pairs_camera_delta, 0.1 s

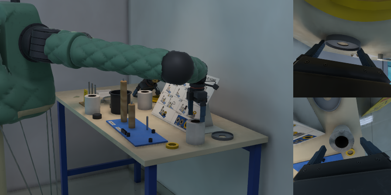R 223 82 2033, -1 97 24, 35 23 -91, 108. L -34 -27 2913, -43 51 74, -81 14 -57, 103. Base. Camera 697, 0 -97 -24

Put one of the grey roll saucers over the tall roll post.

R: position x=+0 y=+0 z=+0 | L: position x=+0 y=+0 z=+0 rotation rx=+0.0 ry=+0.1 rz=-0.1 grip=-10 | base forward=+0 left=+0 turn_left=+0.0
